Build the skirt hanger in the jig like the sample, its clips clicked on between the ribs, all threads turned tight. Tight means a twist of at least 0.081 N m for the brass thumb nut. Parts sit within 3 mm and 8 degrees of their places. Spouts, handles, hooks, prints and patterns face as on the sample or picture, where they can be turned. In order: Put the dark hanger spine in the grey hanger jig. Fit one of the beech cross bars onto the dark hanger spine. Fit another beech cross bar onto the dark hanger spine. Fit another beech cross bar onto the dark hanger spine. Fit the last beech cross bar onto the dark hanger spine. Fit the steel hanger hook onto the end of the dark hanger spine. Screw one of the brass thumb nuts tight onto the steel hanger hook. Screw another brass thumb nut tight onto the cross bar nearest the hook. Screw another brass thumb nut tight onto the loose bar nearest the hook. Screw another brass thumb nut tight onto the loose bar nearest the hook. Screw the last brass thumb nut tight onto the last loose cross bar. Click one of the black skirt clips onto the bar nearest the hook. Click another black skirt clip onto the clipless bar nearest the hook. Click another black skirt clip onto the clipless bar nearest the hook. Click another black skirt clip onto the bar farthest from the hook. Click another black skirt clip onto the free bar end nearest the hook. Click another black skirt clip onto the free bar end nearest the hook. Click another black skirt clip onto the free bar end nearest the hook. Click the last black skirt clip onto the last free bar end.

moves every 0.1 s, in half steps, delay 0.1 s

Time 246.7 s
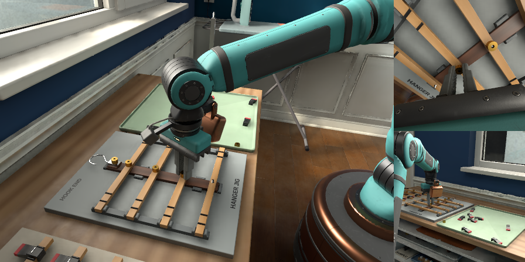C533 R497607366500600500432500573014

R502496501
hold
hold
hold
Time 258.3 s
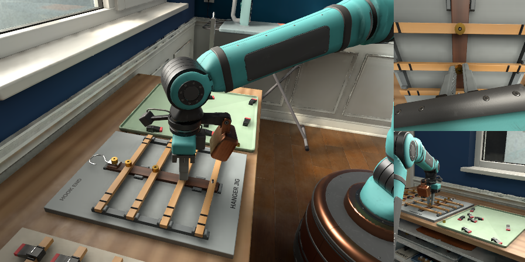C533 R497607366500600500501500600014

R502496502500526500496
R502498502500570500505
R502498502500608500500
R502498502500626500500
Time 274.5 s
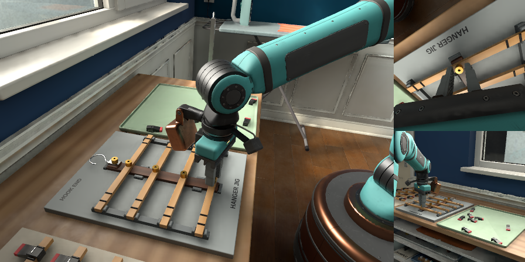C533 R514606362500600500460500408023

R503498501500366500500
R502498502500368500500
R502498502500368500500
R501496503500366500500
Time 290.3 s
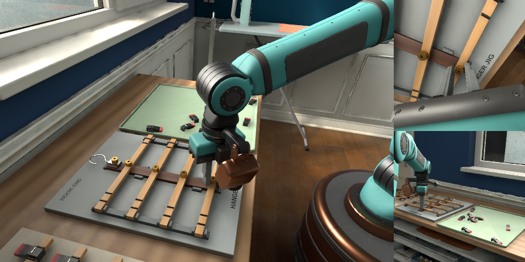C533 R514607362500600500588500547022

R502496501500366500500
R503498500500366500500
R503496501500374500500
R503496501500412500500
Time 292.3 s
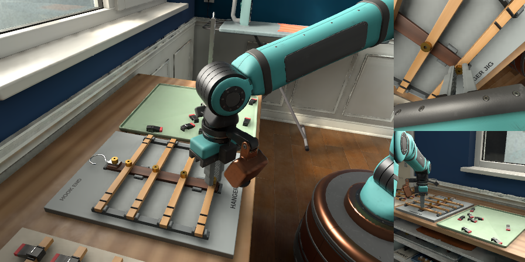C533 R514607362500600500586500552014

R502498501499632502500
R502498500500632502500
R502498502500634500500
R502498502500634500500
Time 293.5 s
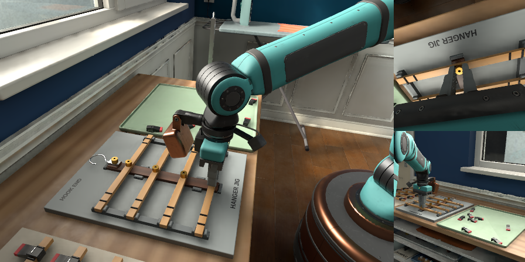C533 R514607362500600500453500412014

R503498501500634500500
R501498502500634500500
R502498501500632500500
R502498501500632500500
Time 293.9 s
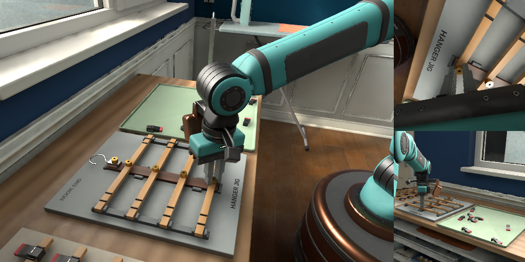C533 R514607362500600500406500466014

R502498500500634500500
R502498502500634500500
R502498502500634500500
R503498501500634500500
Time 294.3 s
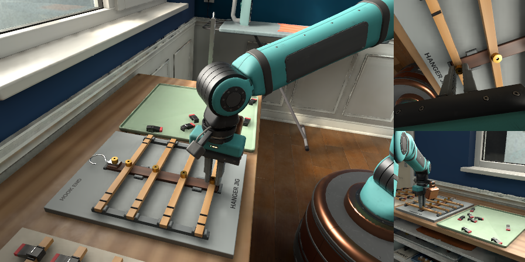C533 R514607362500600500417499555014

R501498502500608500500
R501496501499564499500
hold
hold
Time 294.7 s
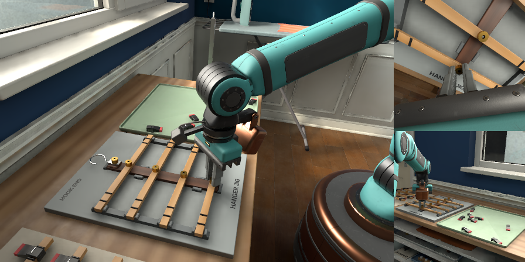C533 R514607362500600500451500587014

R502496501499500502500
hold
hold
hold
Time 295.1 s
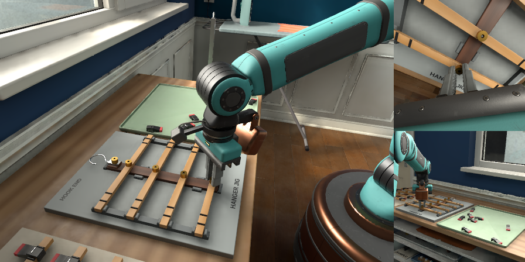C533 R514607362500600500452500588014

R502496501500502500510
R502496501500496500509
R502498501500458500500
R502498501500412500500
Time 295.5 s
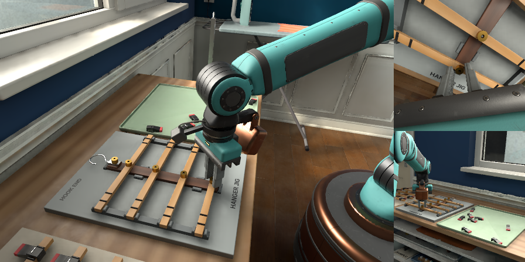C533 R514607362500600500446500584023

R502498501500380500500
R501496501500368500500
R502496503500366500500
R503496501501366502500
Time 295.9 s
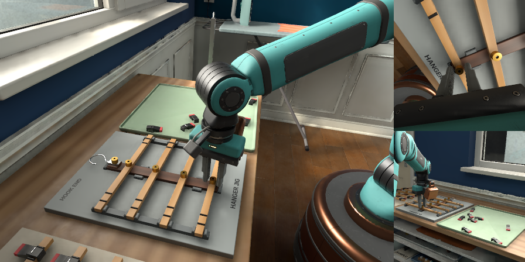C533 R514607362500600500403500523023

R502498501500366502500
R502498500500366502500
R502498502500366500500
R501496503500366500500
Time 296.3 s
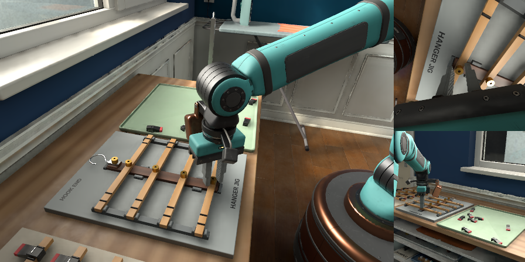C533 R514607362500600500412500452023

R503496502500366500500
R503496500500366500500
R503496501500368500500
R501498502500368500500
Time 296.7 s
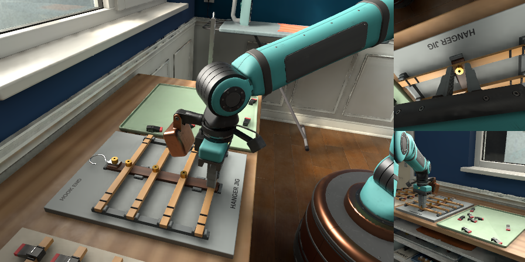C533 R514607362500600500487500401023

R502498502498366500500
R502498502498366500500
R501496502499366502500
R502496501499366502500
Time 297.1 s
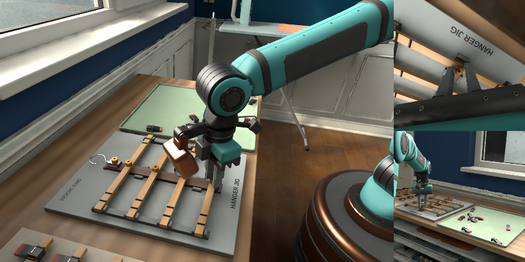C533 R514607362500600500565500424023

R502496501500366500500
R501496502500366500500
R501498502500366500500
R502498501500366500500
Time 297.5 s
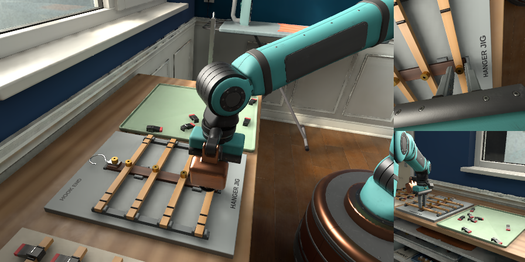C533 R514607362500600500600500497023

R502498502500368500500
R502496500500368500500
R502496501500366500500
R502496501500366500500
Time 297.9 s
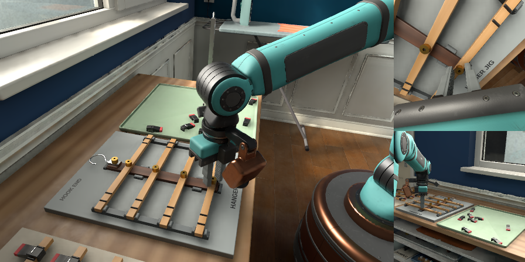C533 R514607362500600500570500572023

R501498501500366500500
R501498502500374500500
R503498501501412502500
R502496502
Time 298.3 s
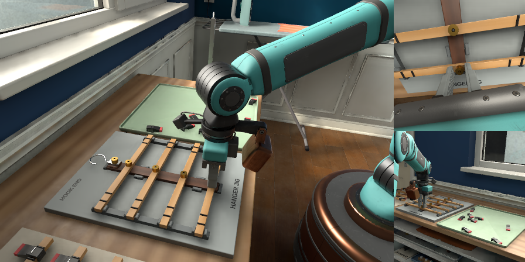C533 R514607362500600499507501600023

hold
hold
hold
R502498502500500500488
hold
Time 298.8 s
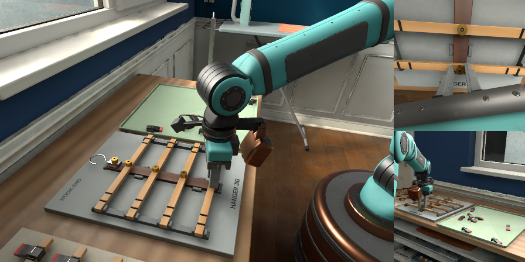C533 R514607362499600500497500600023

hold
hold
R502496500500526500500
R502496500500570500495
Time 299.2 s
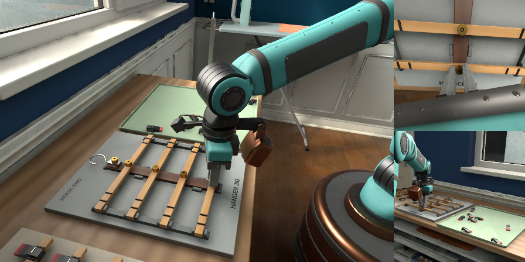C533 R514607362499600500497500600014

R502496500500608500500
R502496502500626500500
R503496501499632498500
R503496501499634498500
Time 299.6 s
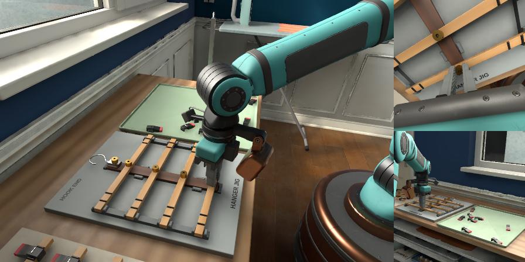C533 R514607362499600500558500581014

R501498502500634500500
R502498501499634502500
R502498501499632502500
R502496500500632500500
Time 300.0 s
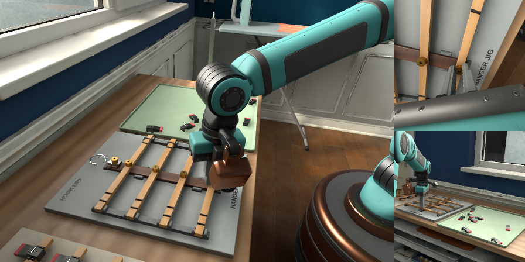C533 R514607362500600500599500511014

R502496500500634500500
R502496502498634500500
R503496501498634501500
R501496502498634501500
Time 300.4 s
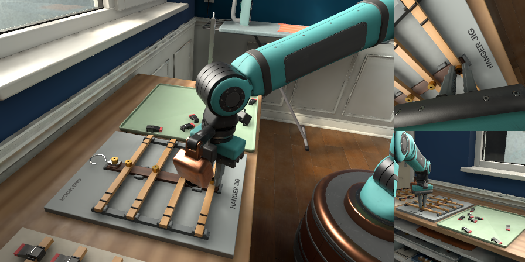C533 R514607362500600500576500434014

R501496501500634500500
R502498501500634500500
R502498501500632500500
R502498500500632500500
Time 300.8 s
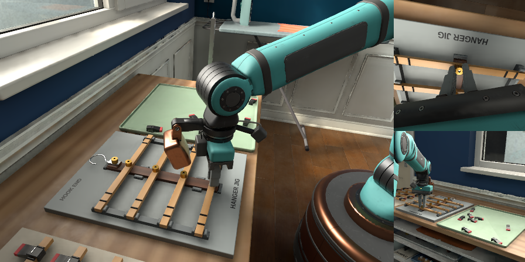C533 R514607362500600500492500400014

R502496502500634500500
R502496501500634500500
R503496501500490500500
hold
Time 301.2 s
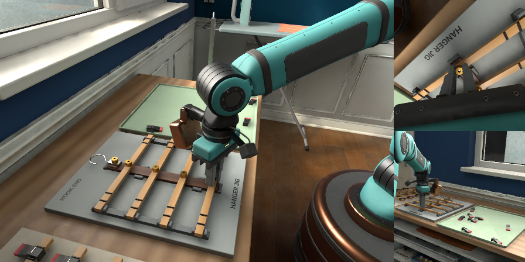C533 R514607362500600500430500428014

hold
hold
hold
R501496502498544501500
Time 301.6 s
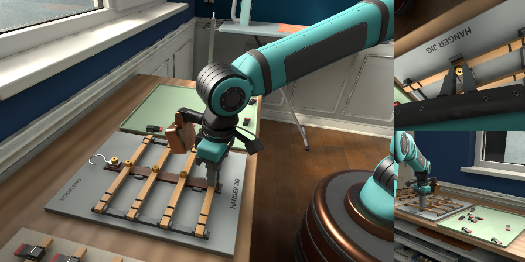C533 R514607362500600500456500410013

R501496502498586501500
R501496502500602500500
R501498502500584500510
R501498501500552500500
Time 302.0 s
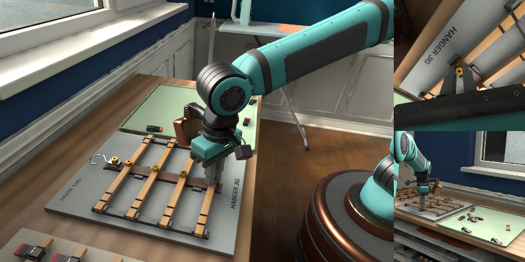C533 R514607362500600500421500438016

hold
R502496501500508500500
hold
hold
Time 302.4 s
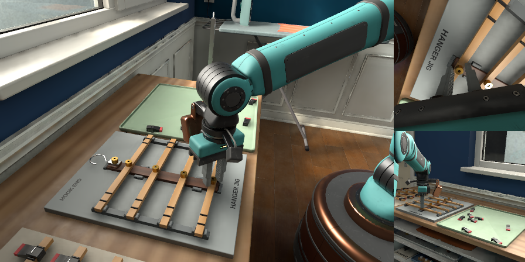C533 R514607362500600500412500452024

hold
R504484502
R502470508501502498500
R501456535501510498500
R500454566500518500538
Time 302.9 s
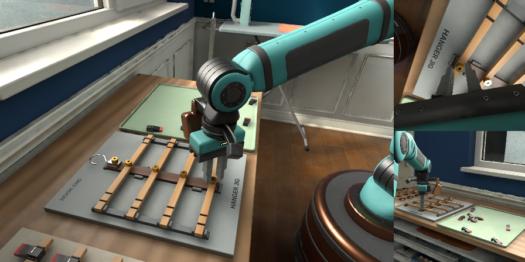C533 R514605362500600500412500453024

R501464602500528500500
R501480623500536500500
R499492630500542500500
R500496632500544500500
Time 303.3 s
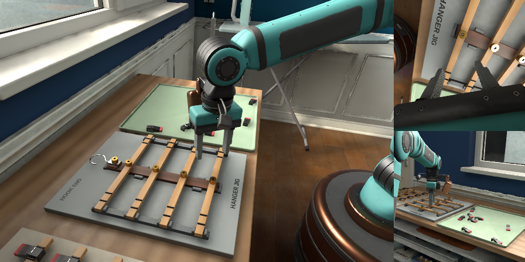C533 R514599380500600500405500470062

R500498631502544501500
R501500633502544500500
R500502631502542500500
R499508626502540500500
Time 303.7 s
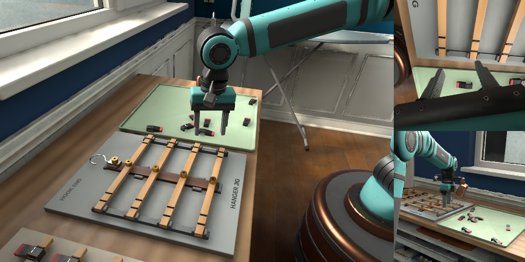C533 R514600407500600500400500500062

R500520606502532500500
R501528584500524500500
R502530552500516500500
R502524526
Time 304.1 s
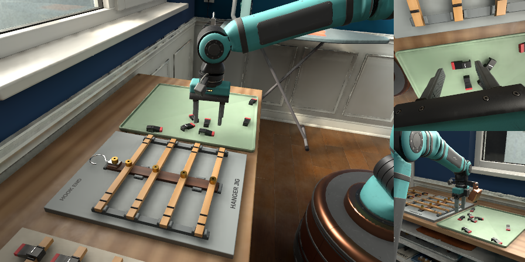C533 R513604423500600499401500517062

R502514510502504500500
R502506502
hold
hold
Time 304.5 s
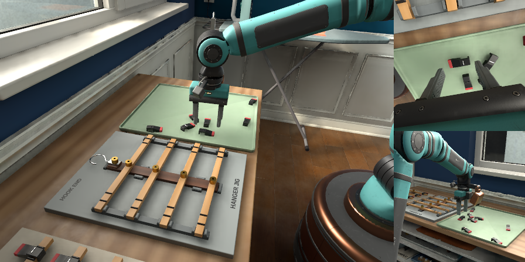C533 R513606424501600500402501519062

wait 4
R502498500
hold
hold
R502510500
R502522500500502502500
R502534500
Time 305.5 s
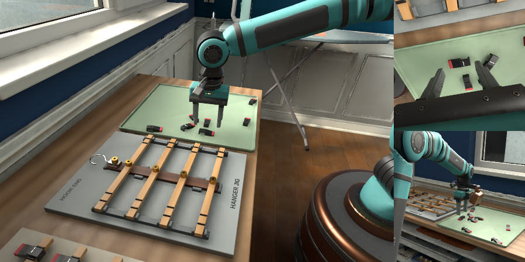C533 R514608424501600500402501519062

R502538500
R502532500
R502522500
hold
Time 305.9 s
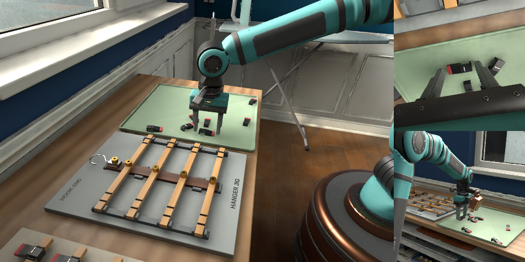C533 R514614424500600500402500520062

hold
R500498500
hold
hold
R502498502500500500460
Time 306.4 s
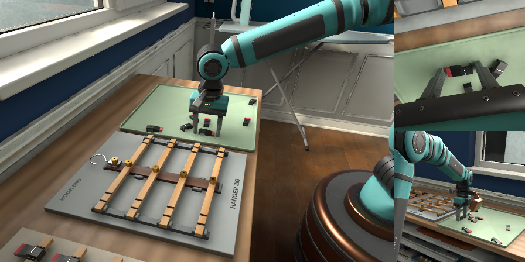C533 R513615424500600500402500520062

R502496502500500500460
R502496502500500500460
R502498500500500500490
R502496500500500500490
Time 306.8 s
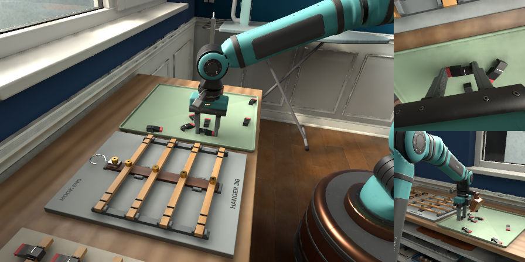C533 R514615424500600500402500520049

R502484500500500500490
R500468498
R493442487
R482424473
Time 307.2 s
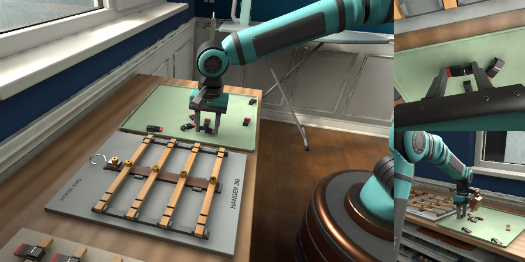C533 R513612423500600500402500520049

R462424444
R443440420498502500500
R429464400
R425478393
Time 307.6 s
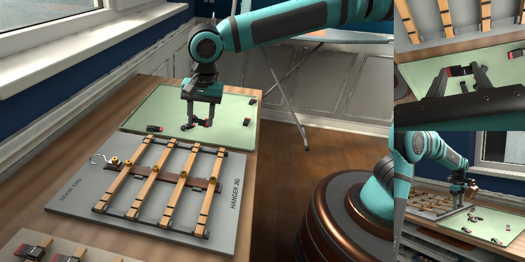C533 R506600413500600500402500520049

R424490391500502500500
R424494391
R424498391
R423498392498502500500
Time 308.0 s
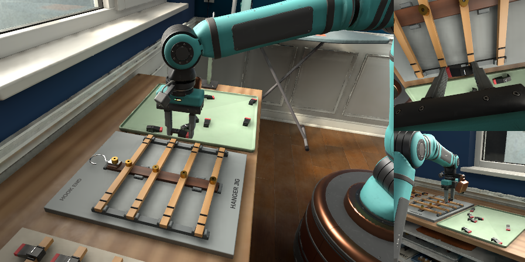C533 R492598393500600501402500521049

R426498393
R425498394498504502500
R425498394
R424498392
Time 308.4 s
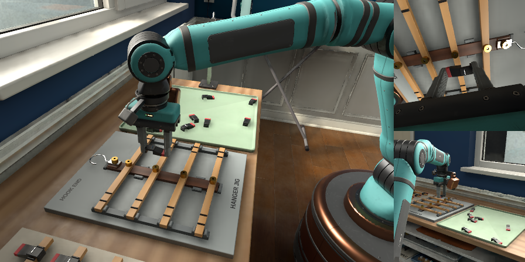C533 R476598371500600501403500523049

R426504394498502500500
R429510400
R441520416
R455528435
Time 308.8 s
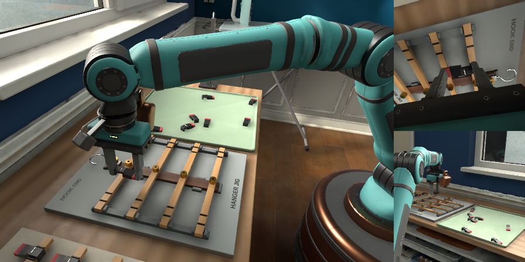C533 R464600355500600500403500524049

R474530461
R487526483
R497514495
hold
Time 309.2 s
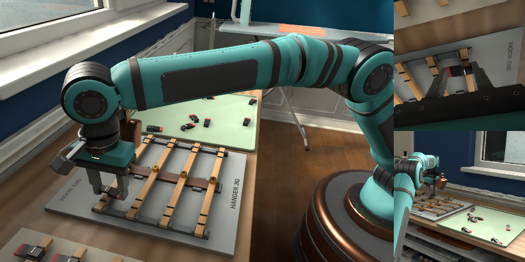C533 R459605348500600500403500524049

hold
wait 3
R503496503
hold
R501496504
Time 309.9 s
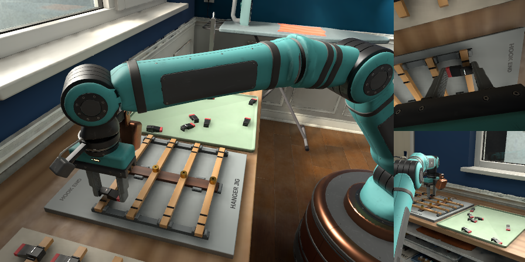C533 R459606348500600500403500524049

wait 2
R502496501
hold
R502498501500502500500
R502502501
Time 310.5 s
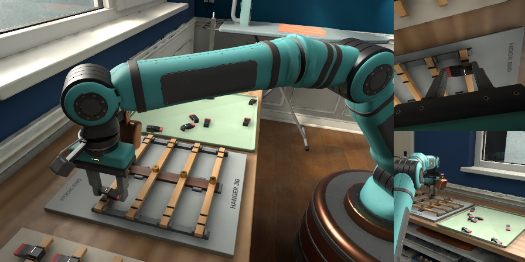C533 R459606348500600500403500524049

R502506501
R502508500
hold
R500502502
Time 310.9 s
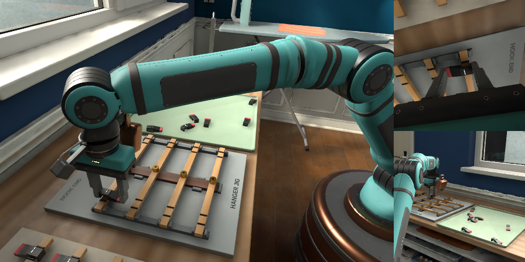C533 R459608348500600500403500525049

hold
R499498502
hold
R499498502
